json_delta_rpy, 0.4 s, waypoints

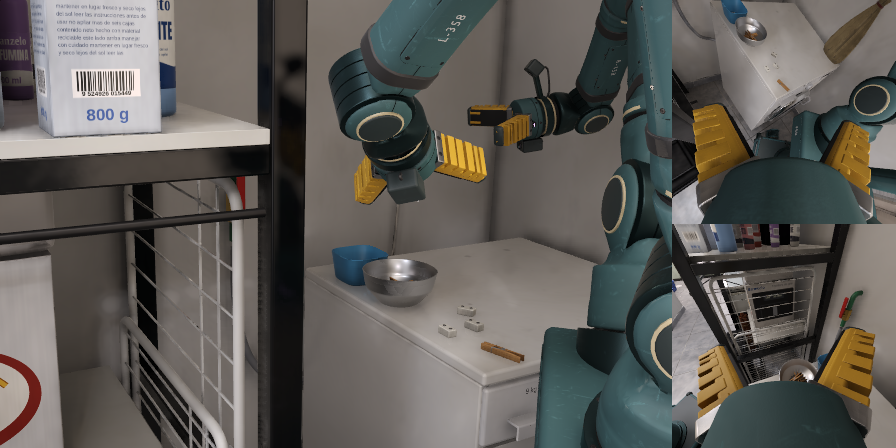R 311 -534 327, 89 43 -15, 45 -89 13, 87. L 330 -50 318, -13 -82 -56, -96 -3 27, 87. Camera 194 816 487, 25 -94 -25, -96 -27 2

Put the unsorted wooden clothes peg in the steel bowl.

{"right": {"position": {"x": 0.2, "y": -0.2, "z": -0.2}}, "left": {"position": {"x": -21.4, "y": -93.4, "z": -77.1}, "rotation": {"roll": 12.1, "pitch": -0.6, "yaw": 9.0}, "grip": 0.92}}
